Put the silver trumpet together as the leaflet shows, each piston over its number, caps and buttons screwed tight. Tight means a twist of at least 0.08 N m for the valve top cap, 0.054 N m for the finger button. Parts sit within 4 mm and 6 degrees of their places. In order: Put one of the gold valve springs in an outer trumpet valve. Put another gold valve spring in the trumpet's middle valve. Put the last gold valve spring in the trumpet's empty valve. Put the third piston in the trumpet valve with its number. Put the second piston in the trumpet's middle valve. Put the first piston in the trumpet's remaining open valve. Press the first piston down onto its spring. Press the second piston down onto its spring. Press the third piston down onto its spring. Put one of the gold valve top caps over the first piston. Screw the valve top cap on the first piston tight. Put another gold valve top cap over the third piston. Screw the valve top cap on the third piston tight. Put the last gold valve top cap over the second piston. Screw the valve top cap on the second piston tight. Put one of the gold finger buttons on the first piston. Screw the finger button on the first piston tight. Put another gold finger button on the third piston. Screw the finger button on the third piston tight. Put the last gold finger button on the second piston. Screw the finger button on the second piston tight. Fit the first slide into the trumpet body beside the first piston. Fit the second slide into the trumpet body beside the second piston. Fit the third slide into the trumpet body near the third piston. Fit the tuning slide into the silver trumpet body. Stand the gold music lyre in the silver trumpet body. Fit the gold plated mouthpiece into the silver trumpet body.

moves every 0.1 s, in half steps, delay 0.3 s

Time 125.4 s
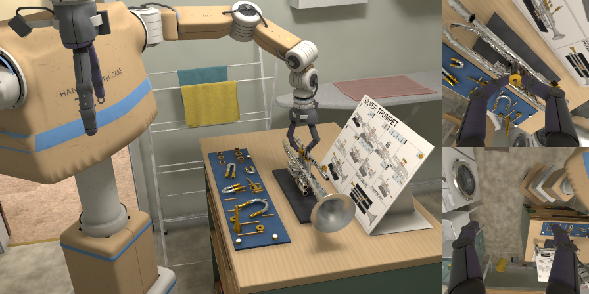C526 R455557400500600500484500599126t500426646i500574647e400493389 L561660557501600500580500440017t500517645i500484646e518561575

L498494498500500500500t500489496i500516494
hold
L496494498500502500500t500495498i500508497
L496494498500506500500t500501500i500501500
L496494498500484500500t500502500i500498500
L496494498500438500500t500503500i500497500
L496496500500406500500
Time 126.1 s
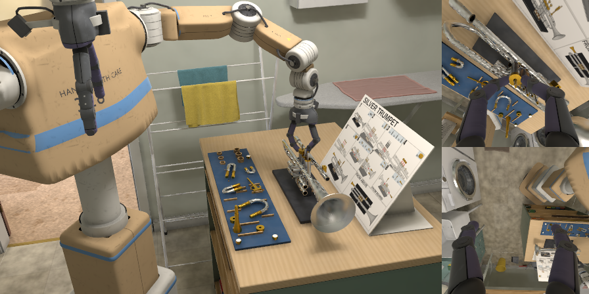C526 R455557400500600500484500599126t500426646i500574647e400493389 L561660557500600500579500438019t500518646i500483646e518561575

L496498500500396500500
L496498500500390500500
L496496500502392500500
L496496500502392500500t500501500i500499500
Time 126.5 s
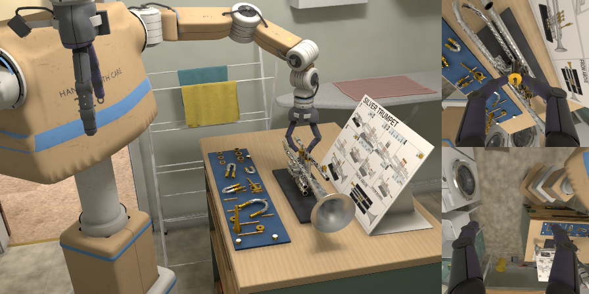C526 R455557400500600500484500599126t500426646i500574647e400493389 L562660557500600500599500483024t500521646i500480646e518564575

L496498500500396500500
L496496500500412500500i500499500
L496496500500446500500t500501500i500499500
L496496498500478500500t500496500i500504500
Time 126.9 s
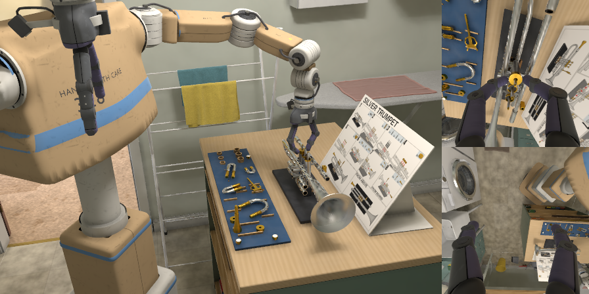C526 R455557400500600500484500599126t500426646i500574647e400493389 L562660557500600501581500559025t500521646i500479646e517567575

L496496498500498500500
L496496498500530500500
L496496498500572498500t500495498i500508497e506486496
L496496498500598498500t500489496i500517493
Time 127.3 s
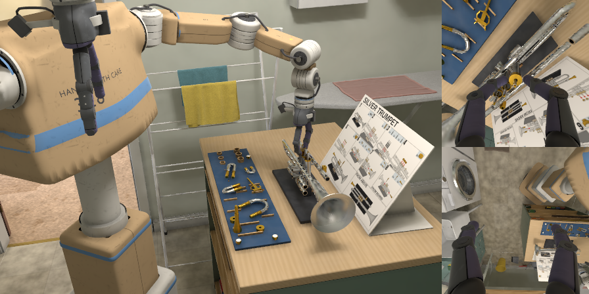C526 R455557400500600500484500599126t500426646i500574647e400493389 L562660557499600501556500583021t500519646i500481646e517568575

L496496500500604500500t500486494i500521491
L496496500500606500500i500519492
L496496498500606500500t500486495i500520492
L496494498500608500500t500487495
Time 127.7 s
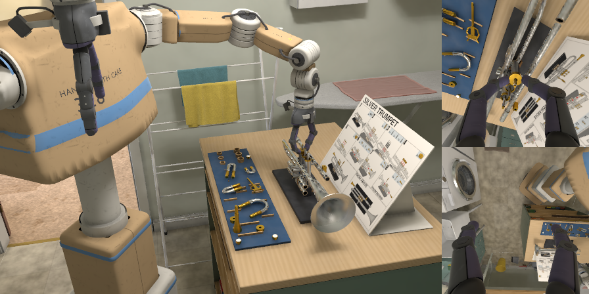C526 R455557400500600500484500599126t500426646i500574647e400493389 L561660557500600501591500542018t500518645i500484646e517565575

L496494498500610500500
L496496498500584500500t500493498i500510497
L496494498500548498500t500500499i500501500
L496494498500494498500t500502500i500498500
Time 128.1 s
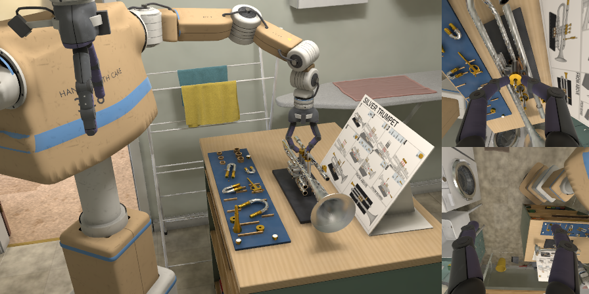C526 R455557400500600500484500599126t500426646i500574647e400493389 L561660557500600501590500456017t500517645i500484646e518562575

L498496500500438500500t500503500i500498500
L498498500500404500500i500499499
L496496498500394500500t500501500
L496496500500394500500
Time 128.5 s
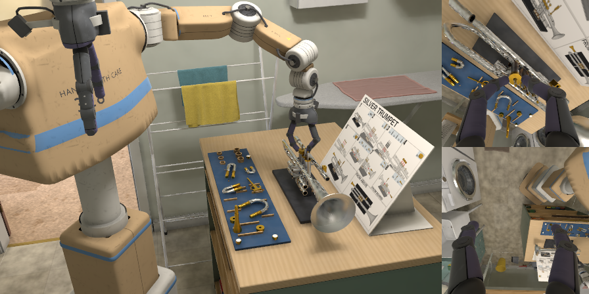C526 R455557400500600500484500599126t500426646i500574647e400493389 L562660557501600501590500456022t500519645i500481646e518562575

L496496500500394500500e500512494
L496496500500392500500i500499500
L496496498500394500500
L496498500500414500500
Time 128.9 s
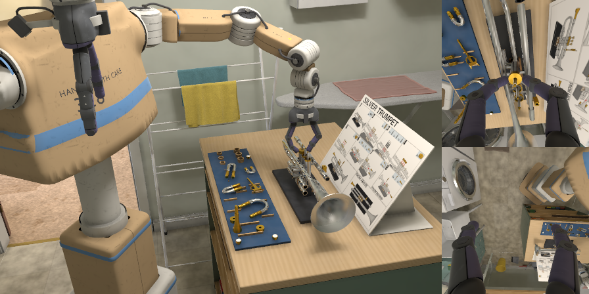C526 R455557400500600500484500599126t500426646i500574647e400493389 L562660557500600501597500523023t500520645i500481646e517565576

L496498500500446500500t500501500
Lt500497501i500503501
L496496498500498500500
L496496498500530500500t500499500i500500501
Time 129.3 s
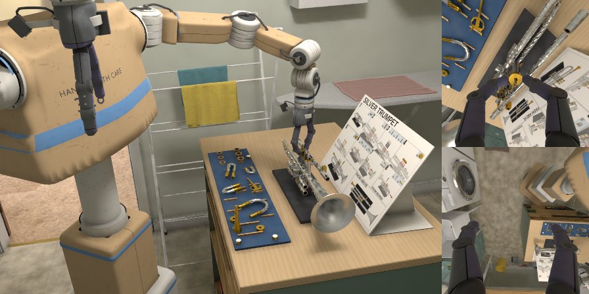C526 R455557400500600500484500599126t500426646i500574647e400493389 L562660557499600500558500582024t500521645i500480646e517568576

L496496498500570500500t500495498i500508497
L496496498500598500500t500489496i500516494
L496496498500608498500t500487495i500519492e504482496
L496494498500608498500
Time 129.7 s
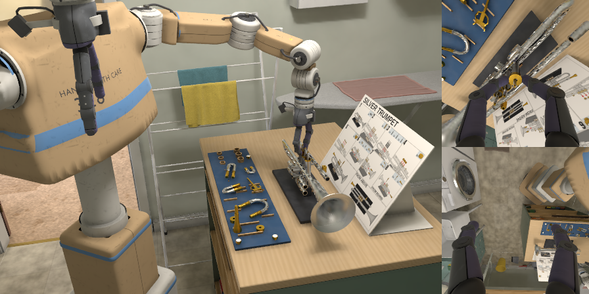C526 R455557400500600500484500599126t500426646i500574647e400493389 L562660557499600500568500573021t500519646i500481647e517567575

L496494498500608500500t500488495
L496494498500606500500t500488496i500517494
L496494498500608500500t500489496i500516494
L496494498500582500500
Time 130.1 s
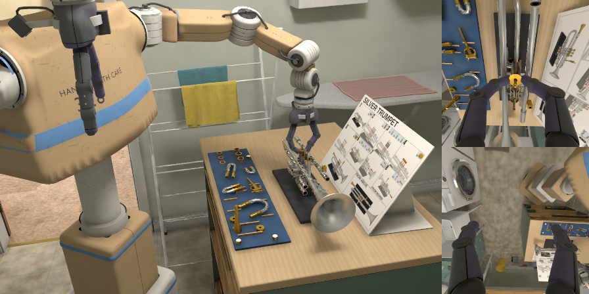C526 R455557400500600500484500599126t500426646i500574647e400493389 L562660557500600501600500504018t500517645i500483646e518564575

L496496498500542498500t500490496i500515494
Lt500491497i500514495
L496494500500500500500i500513495
Lt500492497
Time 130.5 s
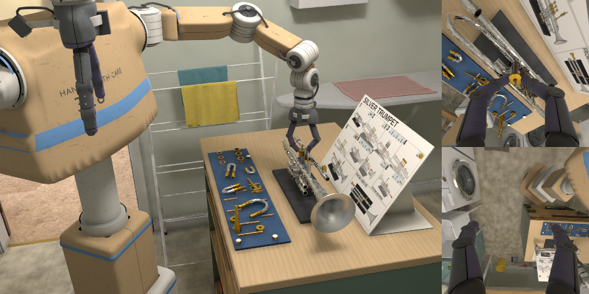C526 R455557400500600500484500599126t500426646i500574647e400493389 L561660557500600501581500441018t500517646i500483646e518561575

Li500512496
L496496498500502500500t500496499i500506498
L496496498500506500500t500500501i500501500
L496496498500484500500t500502500i500498500
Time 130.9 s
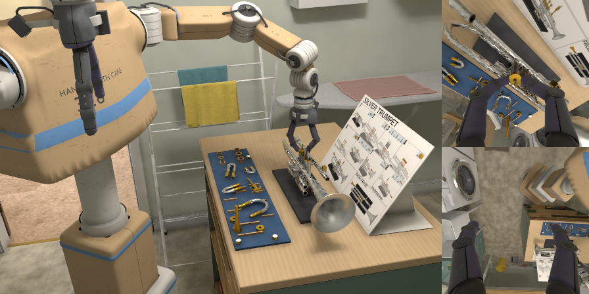C526 R455557400500600500484500599126t500426646i500574647e400493389 L561660557500600500580500440018t500517646i500483646e518561575

L496496498500438500500t500503500i500497500
L496496500500404500500t500503499
L496496500500394500500
L496496500502394500500i500499500
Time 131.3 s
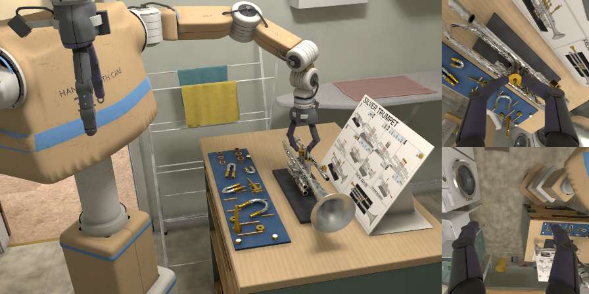C526 R455557400500600500484500599126t500426646i500574647e400493389 L561660557500600500590500455022t500520646i500481647e518562575

L496496500502394500500t500501500i500499500
L496496500500392498500
L496496500500394498500i500499500
L496498500500412500500e502506492
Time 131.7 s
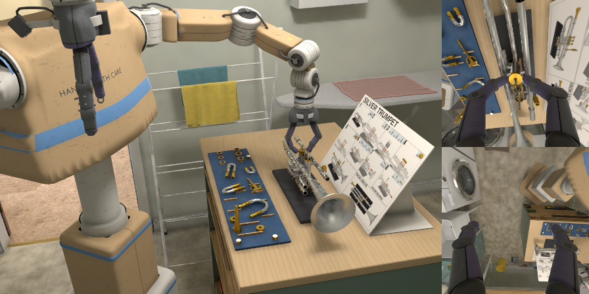C526 R455557400500600500484500599126t500426646i500574647e400493389 L562660557500600501597500523026t500522646i500479647e517566575

L496498498500448500500
L496496498500476500500t500496500i500505500
L496494498500498500500
L496496498500530500500t500496500
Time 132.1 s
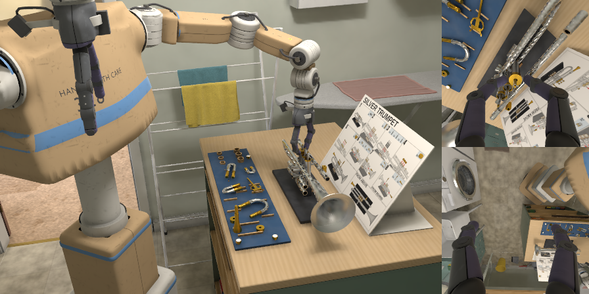C526 R455557400500600500484500599126t500426646i500574647e400493389 L561660557500600501560500580027t500522646i500478647e517567576

L496496498500570500500t500495498i500508497
L498496498500598500500t500490496i500516493
L496496498500608500500t500488495i500518492
L496494498500608500500
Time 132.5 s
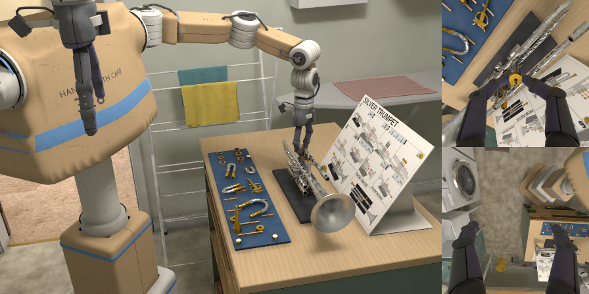C526 R455557400500600500484500599126t500426646i500574647e400493389 L561660557500600501574500567020t500519646i500482647e517566576

L496494498500608500500t500487495i500520492
L498494498500606500500t500486495
L496494498500606500500
L496494498500584498500t500493498i500511496
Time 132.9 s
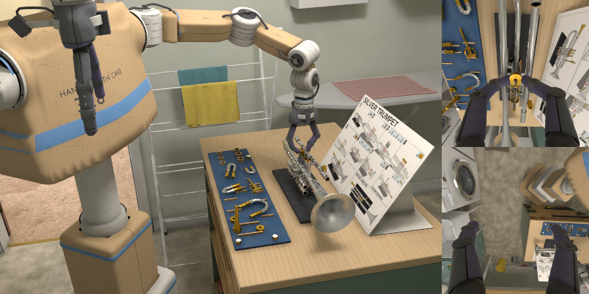C526 R455557400500600500484500599126t500426646i500574647e400493389 L561660557500600501600500503017t500518645i500484646e518564575

L496496498498546498500t500501500i500501500
L496496498500494500500t500503500i500498500
L496496498500438500500
L496496500500406500500i500499499e502508494
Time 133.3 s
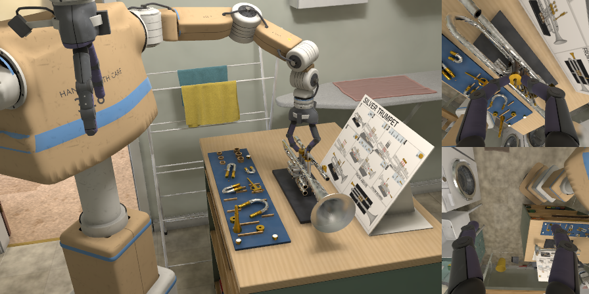C526 R455557400500600500484500599126t500426646i500574647e400493389 L561660557501600500579500438019t500518646i500483646e518562576

L496496500500394500500
L498496500500392500500
L496498502500394500500
L496498500500394500500
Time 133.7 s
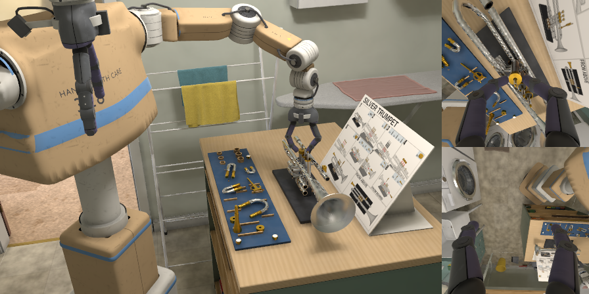C526 R455557400500600500484500599126t500426646i500574647e400493389 L561660557500600500600500494023t500520645i500481646e518563575

L496496500500392500500t500501500i500498500
L496496498500412500500
L496496498500446500500
L496496498500478500500t500497501i500503501
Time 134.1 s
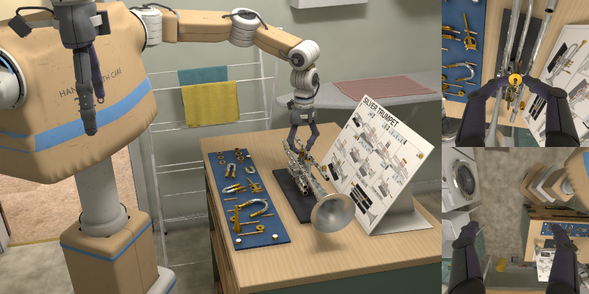C526 R455557400500600500484500599126t500426646i500574647e400493389 L562660557500600500581500559023t500520645i500481646e517567576

L496496500500498500500i500503501
L496496500502530500500i500503501
L496496498500572500500t500498499i500502499
L496496498500600500500t500494497i500509496
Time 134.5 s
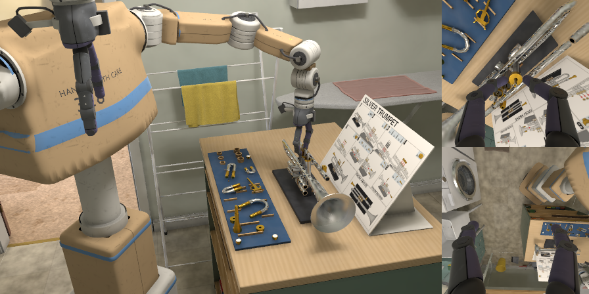C526 R455557400500600500484500599126t500426646i500574647e400493389 L562660557500600500556500583023t500520646i500480646e517568576

L496496498500606500500t500490495i500514494
L496496498500606500500t500489496i500515494
L496494498500606498500t500486495i500519492e506480496
L496494498500608498500t500485494i500523490
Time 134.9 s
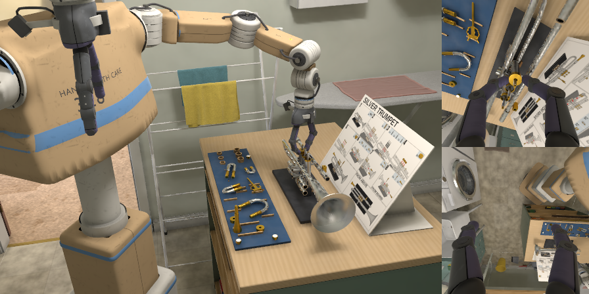C526 R455557400500600500484500599126t500426646i500574647e400493389 L562660557500600501591500542019t500518646i500482646e517566575

L496494498500606500500
L496494498500584500500t500484493
L496494500500542500500t500485494i500521491
Lt500486495
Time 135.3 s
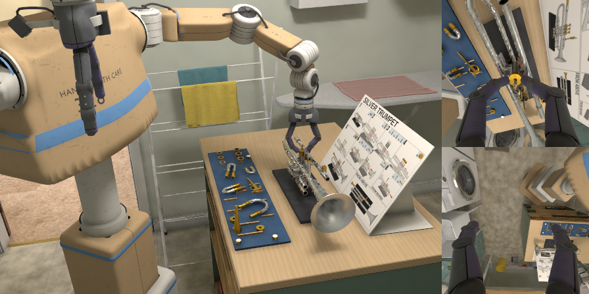C526 R455557400500600500484500599126t500426646i500574647e400493389 L562661557501600501593500464017t500517645i500483645e518562575

Li500520492
Lt500487495i500519493
L496494498500502500500t500493498i500510497
L496496498500506500500t500500499i500501500
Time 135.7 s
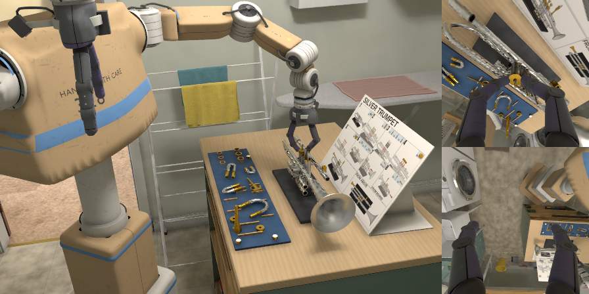C526 R455557400500600500484500599126t500426646i500574647e400493389 L562660557500600500580500440017t500517646i500483646e518561575

L496496498500484500500t500502500i500498500
L496496498500438498500t500503499i500498499
L496496500500404500500t500502500
L496496500500392500500
L496496500500392500500
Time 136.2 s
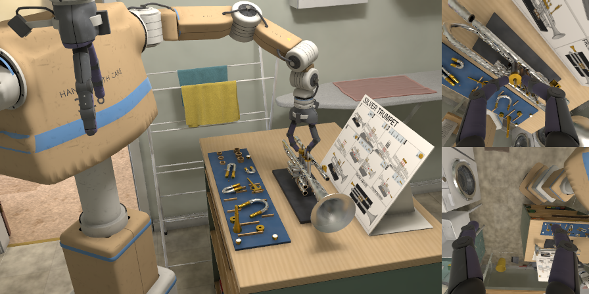C526 R455557400500600500484500599126t500426646i500574647e400493389 L562660557500600500585500447021t500519646i500481646e518562575

L496496500500392500500
L496498500500394500500t500501500i500499501
L496498498502392500500i500498501
L496496498500412500500t500501500
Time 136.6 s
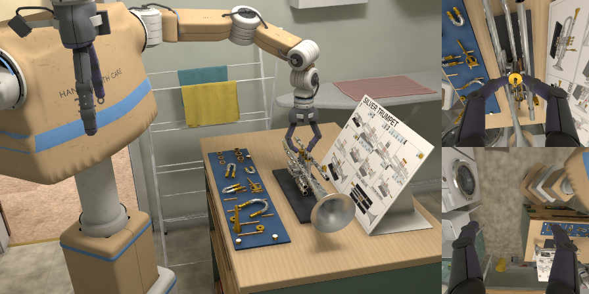C526 R455557400500600500484500599126t500426646i500574647e400493389 L561660557500600500597500523024t500521646i500480645e517565576

L496496498500446500500t500501500
L496496500t500496500i500504500
L498496498500498500500
L496496498500530500500t500499500i500501500
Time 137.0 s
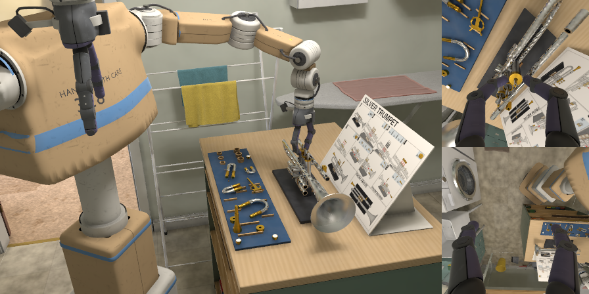C526 R455557400500600500484500599126t500426646i500574647e400493389 L561660557500600500560500580026t500522646i500479646e517568576

L496496498500570500500t500495498i500508497
L496496498500598500500t500488495i500517493e504484492
L496496500500606500500t500482492i500526488
L496494500500606498500t500482492i500527487
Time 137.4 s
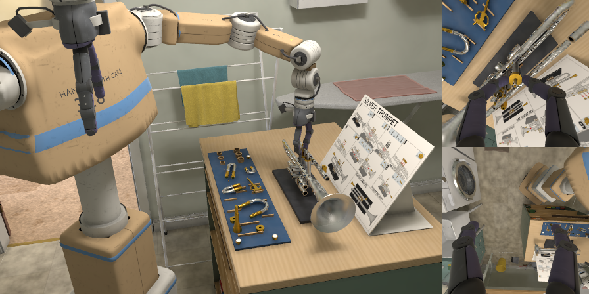C526 R455557400500600500484500599126t500426646i500574647e400493389 L561660557499600501569500573022t500520646i500481646e517567575

L496494500500608498500i500527487
L496494500500608500500t500483493i500526488
L496496500500608500500i500525488
L498496500500588500500t500491497i500513495
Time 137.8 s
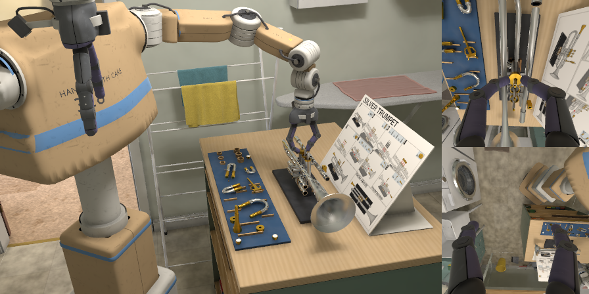C526 R455557400500600500484500599126t500426646i500574647e400493389 L561660557500600501600500494016t500517645i500484645e517564576

L498494498500546500500t500500499i500501500
L498494498500494498500t500502500i500498500
L496496498500438498500t500502500
L496498500500404500500i500500499
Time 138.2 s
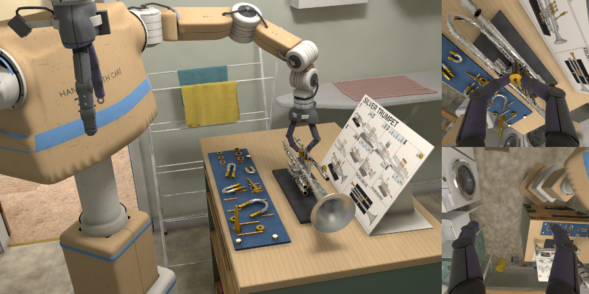C526 R455557400500600500484500599126t500426646i500574647e400493389 L561660557500600501580500440017t500517645i500484646e518562575

L496498500500394500500
L496496498500394500500e502506492
L496496500500394500500t500499500
L496494498500394500500
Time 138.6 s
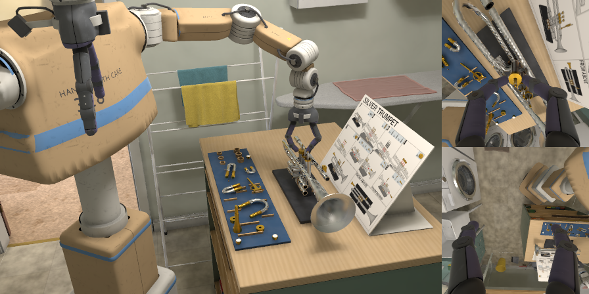C526 R455557400500600500484500599126t500426646i500574647e400493389 L562660557500600501599500484022t500520645i500481646e517564576

L496496500500392500500
L496498500500412500500
L496498500500446500500
L496496498500478500500t500498501i500502501
